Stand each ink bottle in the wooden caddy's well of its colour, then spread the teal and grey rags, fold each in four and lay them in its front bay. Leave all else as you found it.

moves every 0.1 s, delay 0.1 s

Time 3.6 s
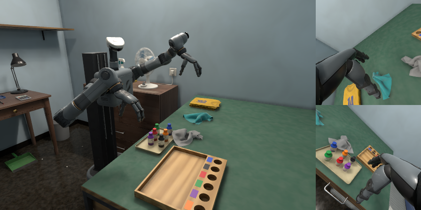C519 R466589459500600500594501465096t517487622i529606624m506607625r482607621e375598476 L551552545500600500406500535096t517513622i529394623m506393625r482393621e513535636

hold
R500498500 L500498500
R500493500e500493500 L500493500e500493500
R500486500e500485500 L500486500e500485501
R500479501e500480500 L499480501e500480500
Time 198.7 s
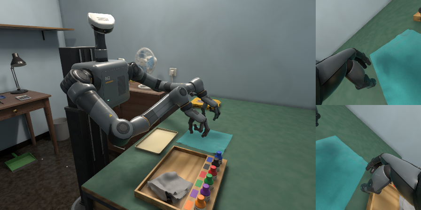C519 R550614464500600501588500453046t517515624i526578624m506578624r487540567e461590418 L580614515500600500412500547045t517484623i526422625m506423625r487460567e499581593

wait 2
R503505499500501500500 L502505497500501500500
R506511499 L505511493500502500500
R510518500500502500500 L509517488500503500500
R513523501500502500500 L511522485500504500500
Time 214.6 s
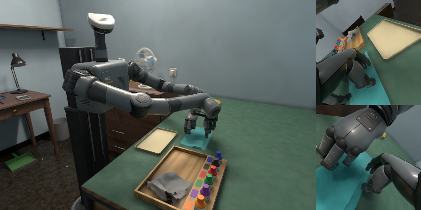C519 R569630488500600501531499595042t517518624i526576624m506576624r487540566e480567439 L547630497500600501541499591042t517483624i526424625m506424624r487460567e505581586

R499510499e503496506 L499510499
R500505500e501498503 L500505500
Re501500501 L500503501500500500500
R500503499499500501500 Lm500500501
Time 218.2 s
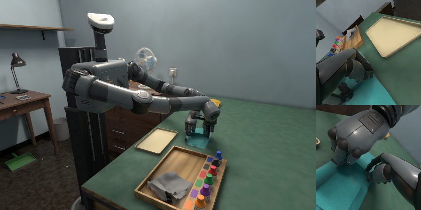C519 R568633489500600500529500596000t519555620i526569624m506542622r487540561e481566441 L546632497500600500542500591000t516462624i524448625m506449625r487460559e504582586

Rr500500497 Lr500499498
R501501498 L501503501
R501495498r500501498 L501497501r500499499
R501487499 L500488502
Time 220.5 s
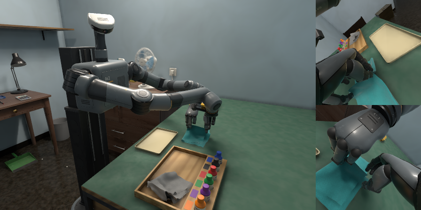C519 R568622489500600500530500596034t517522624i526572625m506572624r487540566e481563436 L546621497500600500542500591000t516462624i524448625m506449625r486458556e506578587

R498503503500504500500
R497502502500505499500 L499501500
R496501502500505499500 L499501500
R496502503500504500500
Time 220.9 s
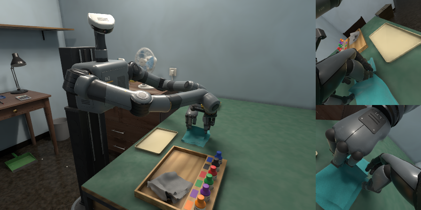C519 R568623490500600500535500594034t517521624i526572625m506572624r487540566e480565432 L546621497500600500542500591000t516462624i524448625m506449625r486458556e506578587

R497501502501503500500
hold
R499500500500501500500
hold
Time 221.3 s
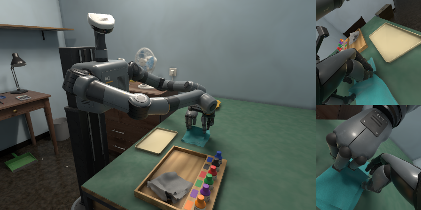C519 R567623491500600500539499592034t517521624i526572625m506572624r487540566e479566430 L546621497500600500542500591000t516462624i524448625m506449625r486458556e506578587

L500500500
hold
hold
R500504500 L500501499
R500508500 L500502499
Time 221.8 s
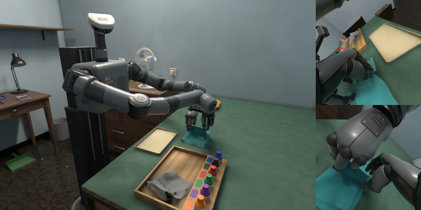C519 R566624490500600500539500592034t517521624i526572625m506572624r487540566e479567430 L546622497500600500542500591000t516462624i524448625m506449625r486458556e506578587

R499511500 L500503500
R499512500 L500504501
R499511501 L499503500
R500508501 L499502500
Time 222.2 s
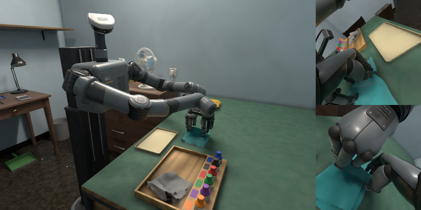C519 R566629491500600500539500592034t517521624i526572625m506572624r487540566e479569432 L546623497500600500542500591000t516462624i524448625m506449625r486458556e506579587

R500504500 L500501500
hold
hold
hold
Rt500506500i499494500m500496500
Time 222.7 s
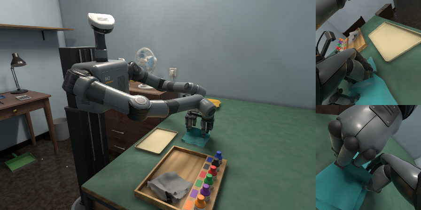C519 R566630491500600500539500592034t517521624i526572625m506572624r487540566e479569432 L546623497500600500542500591000t516462624i524448625m506449625r486458556e505579587

R500500500
Rt500506500i499494500m500496501
Rt500505500i499494500m500496501
Rt500504500i499494500m500495500
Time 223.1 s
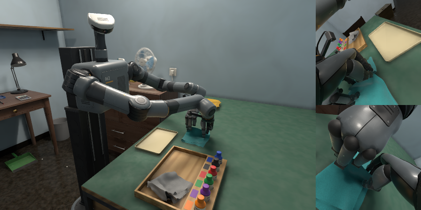C519 R566630491500600500539500592021t517528624i525565625m506567625r487540566e479569432 L546623497500600500542500591000t516462624i524448625m506449625r486458556e505579587

Rt500504500i499493500m500494500
Rt500504500i499493500m500494500
Rt500505500i499493500m500494500
Rt500505500i499493499m500494499
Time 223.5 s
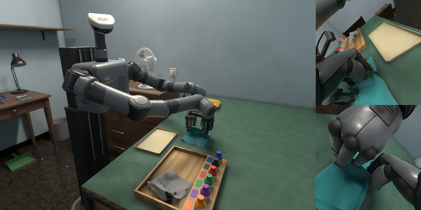C519 R566630491500600500539500592009t517533624i524557625m506560625r487540566e479569432 L546623497500600500542500591000t516462624i524448625m506449625r486458556e505579587

Rt500505500i499493499m500494499
Rt500505500i499493499m500494500
Rt500506500m500495500
Rt500507499m500495500
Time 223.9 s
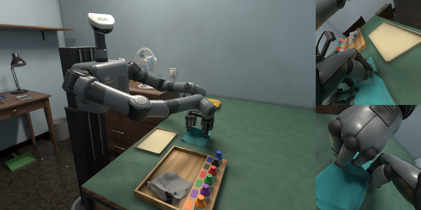C519 R566630491500600500539500592001t517535625i524552626m506554625r487540566e479569432 L546623497500600500542500591000t516462624i524448625m506449625r486458556e505579587

Rt500503499i500497499m500494499
Rt501510497i499494498m500496498
Rt501517495i499490497m500493496r500500498
Rt502524492i499487495m500491495r500500497
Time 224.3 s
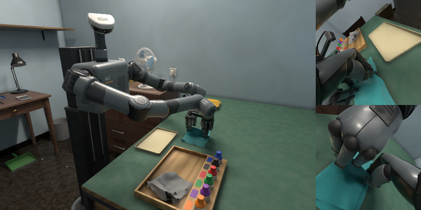C519 R566630491500600500539500592000t517535625i524552625m506552625r487540566e479569432 L546623497500600500542500591000t516462624i524448625m506449625r486458556e505579587

Rt502525491m500490495
Ri499487495r500500497
Rr500500497
Rm500491495
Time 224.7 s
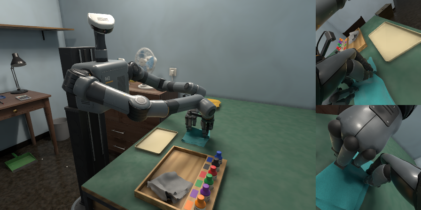C519 R566630491500600500539500592000t517535625i524551625m506551625r487541562e479569432 L546623497500600500542500591000t516462624i524448625m506449625r486458556e505579587

Rr500500497
hold
R500496500r500501497 L500497500
R500488500 L500492500
R500480499r500501498 L499486500
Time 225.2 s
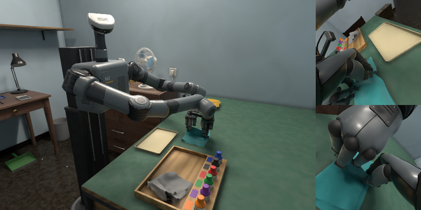C519 R566629491500600500539500592000t517535625i524551625m506551625r487541558e479568431 L546623497500600500542500591000t516462624i524448625m506449625r486458556e506578587

R500474499r500501499 L499482500
R499474501r500501499e504487493 L500481500
R500477501r500501499 L500484500
R500485500 L500489500
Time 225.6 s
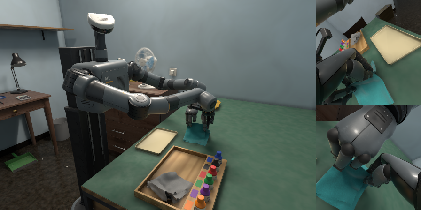C519 R566618491500600500539500592000t517535625i524551625m506551625r486542557e480564428 L546615497500600500542500591000t516462624i524448625m506449625r486458556e507576588

hold
R500498500
R500499500
hold
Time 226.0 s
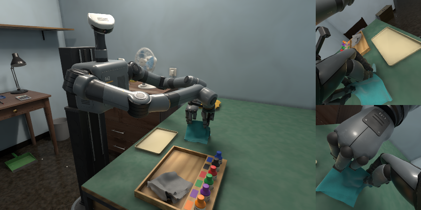C519 R566616491500600500539500592000t517535625i524551625m506551625r486543556e480563428 L546613497500600500542500591000t516462624i524448625m506449625r486458556e507576588

hold
hold
R499492498500502500500 L500492500
R499482496500504500500 L501483500
R499471493500507500500 L502472499
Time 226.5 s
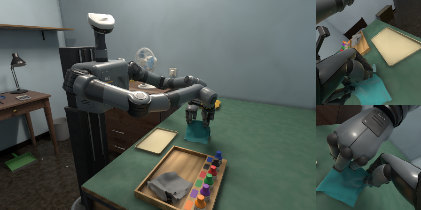C519 R566613490500600500541500591000t517535625i524551625m506551625r486543556e479562426 L546611497500600500542500591000t516462624i524448625m506449625r486458556e508574588

R498466489500509500500 L501467496500499500500e509485498
R495472480500506500500 L498474485e511490492
R492485470500503500500 L494485474
R488498464500503501500 L489497466
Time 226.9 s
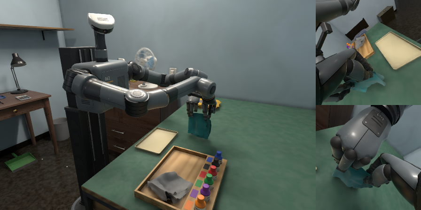C519 R565601483501600500549500587000t517535625i524551625m506551625r486543556e477559416 L546600493500600500541500591000t516462624i524448625m506449625r486458556e512571584

R485506462501504501500 L485506463500499500500
R482510463500504500500e478507467 L481510463500498500500
R481511464500504500500e476505468 L480511464500498500500
R481512465500504500500 L480512465
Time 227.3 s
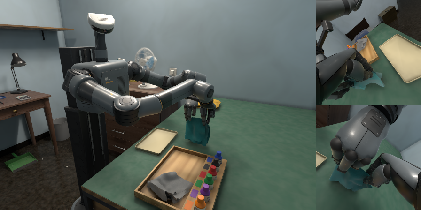C519 R558604467501600500555500584000t517535625i524551625m506551625r486543556e467562401 L539602477499600501539499592000t516462624i524448625m506449625r486458556e516575574

R482513465500505501500 L481512465499498499500
R482513466 L482512466
R482513467 L483512467
R483513468 L483513468
